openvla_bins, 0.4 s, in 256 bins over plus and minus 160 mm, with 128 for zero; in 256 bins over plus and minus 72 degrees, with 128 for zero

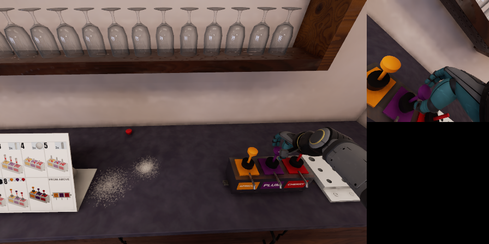R 340 102 606, 0 68 73, 8 -73 68, 46, tips 13 10 105, 18 68 105, 4 69 105. Base. Camera 661, 0 -78 -63

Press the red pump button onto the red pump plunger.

129 114 117 128 128 128 146 128 128 128 128 128 128 128 128 128 128 128 128
